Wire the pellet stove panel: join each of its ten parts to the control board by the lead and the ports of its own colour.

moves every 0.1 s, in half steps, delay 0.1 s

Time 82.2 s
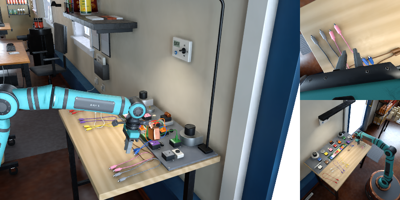C523 R474691528481598494464498593020

R475522431482486534500
R478522439486490522500
R483520459
R490514478
hold
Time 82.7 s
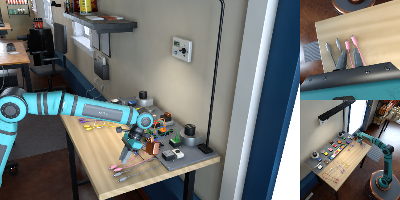C523 R469696513457588479453499588020

R496502497
hold
hold
hold
R487504492
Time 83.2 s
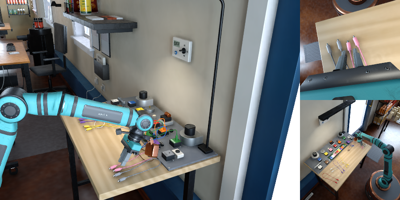C523 R469697512457588478453499588020

R478514486498500500500
R472522483
R476528486
R483524491
R491518494
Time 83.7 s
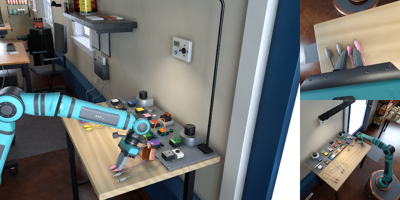C523 R465702509457587477453500588020

hold
hold
R498498500
R496498499500500500480
hold
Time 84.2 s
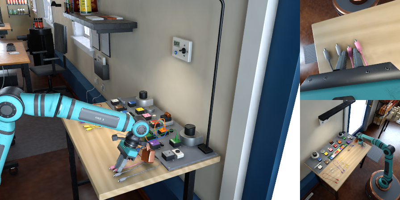C523 R465704509457587477453500588019

hold
R498498500
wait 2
R498476500
R498450502500500498500
R499414508503500492500
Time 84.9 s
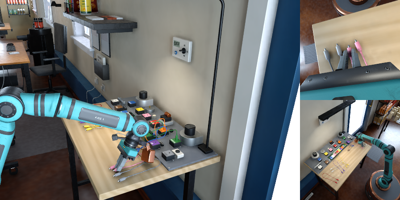C523 R464702509457587477453500588012

R501388516508500487500
R504366527515500474500
R506352536520502463500
R505344543524502453500
R506344548527504450500
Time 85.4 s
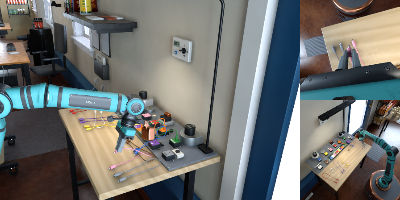C523 R466677514472595485454500589012

R508346550527504448500
R508346550527504448500
R507346552527502448500
R507346552527502448500
R509344554527502446500
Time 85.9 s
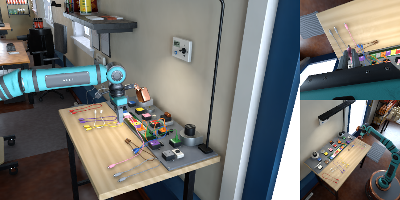C523 R468644525510599505456500590012

R507344552527504446500
R503344553527504446500
R497346552527502446500
R482348550525502445500
R464352547525502445500
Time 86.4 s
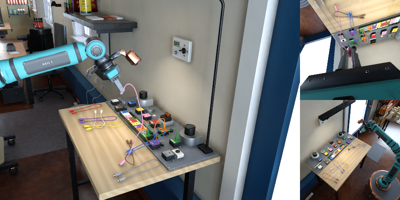C523 R469610536548585522458500591012

R427372534525504445500
R395404521525502445500
R367456504522502451500
R357506494519502459500
R373566493513502474500
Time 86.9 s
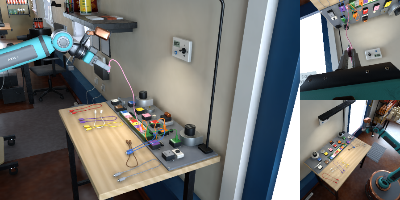C523 R451589541576555533460500592012

R401608496506502487500
R444640505
R477652518
R505646545
R520636572
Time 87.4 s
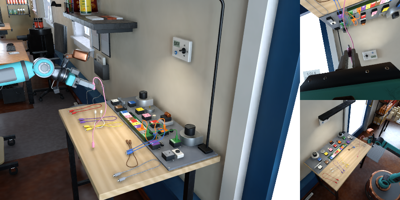C523 R435615543582547534461500592012

R532616601
R537600618
R541582631
R544570637
R545560643
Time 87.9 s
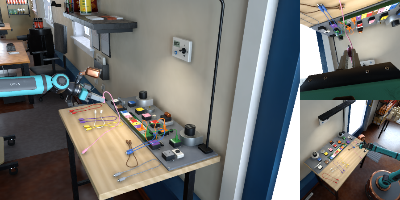C523 R442637563581547534462500592012

R546554646
R546552646
R546550646
R546552646
R546552646
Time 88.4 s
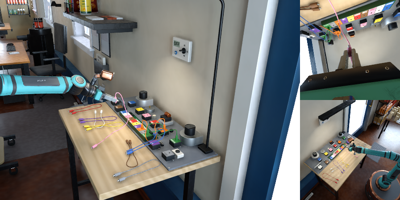C523 R454651598581548534462500592012

R545556643
R545562641
R544572635
R540580626
R531582594
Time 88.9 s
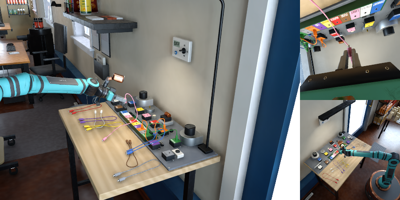C523 R464665629581548534462500592012

R518576562
R508558528
R502538511
R500520500
hold
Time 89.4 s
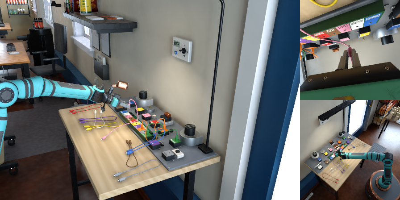C523 R468679640581547534461500592012

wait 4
R500496498
hold
R501496496
hold
hold
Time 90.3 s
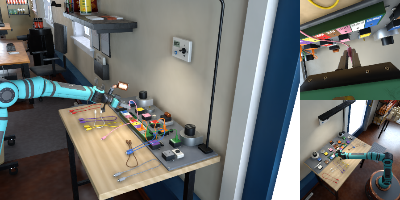C523 R468680640581547534461500592012

hold
R498512500
R498528500502500498500
R498540500
R500542500
R498534500
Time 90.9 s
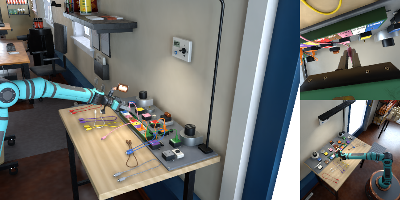C523 R468684640582547534461500592012

R498526500
R498518500
R498514498
R500512498
R500510498
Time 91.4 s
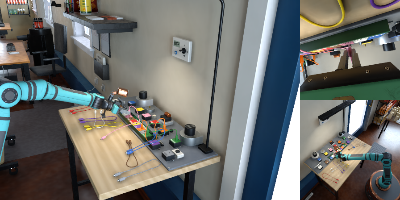C523 R468690640582546534461500592012

hold
hold
hold
R500508500
R500512500
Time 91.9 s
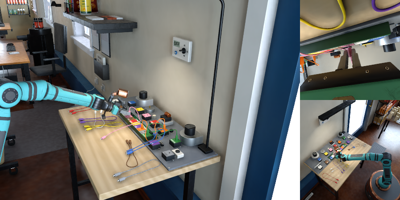C523 R468691640582546534461500592012

R500516500
R502518500
hold
hold
R500502500
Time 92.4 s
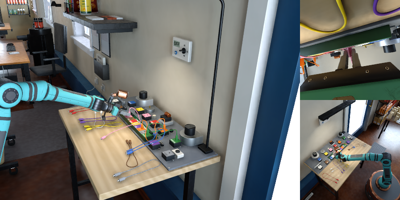C523 R468693640582545535461500592012

R500496500
hold
hold
hold
R498494500500498500510
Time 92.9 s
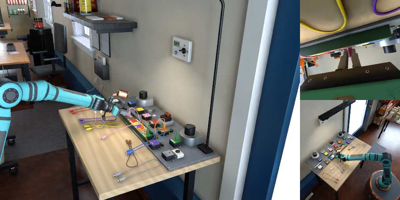C523 R468693640582547534461500592012

R498494500500498500509
hold
R500496498
R498494498
R488482490
R473466481500500502500
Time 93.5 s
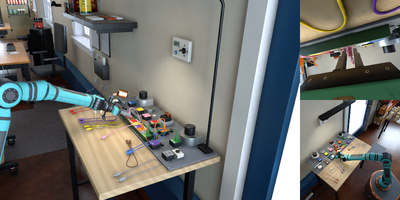C523 R468692640581547535461500592021

R465454468497498508500
R465452456493496515500
R473464453490492523500
R479474456487490528500
R485484459485488532500
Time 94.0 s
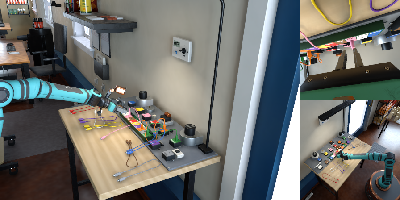C523 R462685633577554535459500591021

R485486457482486535500
R484490453479484539500
R480490448475480542500
R479492442472480546500
R480492440470478548500
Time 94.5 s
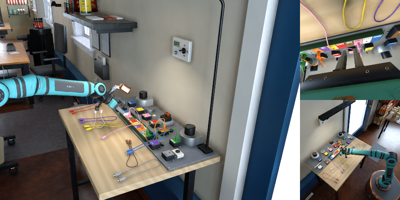C523 R459682623556576532450500586021

R480494440468480547500
R482496440466480545500
R482498438464480545500
R482498436464480543500
R485500435462480542500
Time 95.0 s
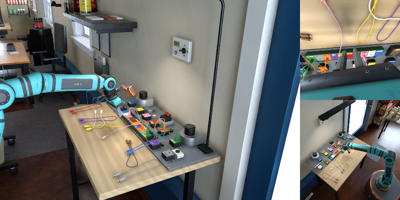C523 R455682611522596518437500578021

R484502437461482540500
R484502437459482540500
R484504437457482537500
R485504435455480537500
R485504435454480535500
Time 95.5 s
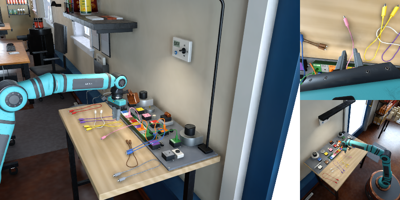C523 R452682597491599491426499567021

R487506435458482532500
R486508437465486525500
R487510443475492516500
R489510458485496508500
R492508474
